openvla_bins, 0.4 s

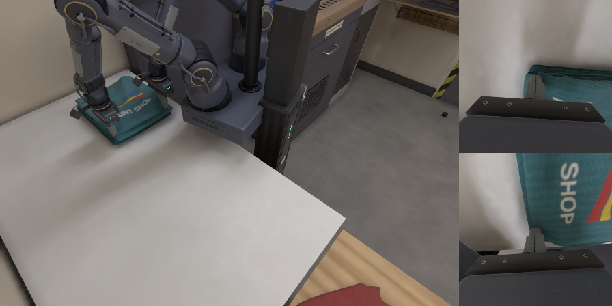R -268 -202 1101, 0 66 75, -73 -51 45, 0. L -433 -78 994, 0 66 75, -73 -52 46, 0. Base. Camera 756, 0 -66 -75

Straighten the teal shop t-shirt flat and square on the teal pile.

127 131 133 128 129 129 12 127 129 131 126 127 129 11 128 128 128
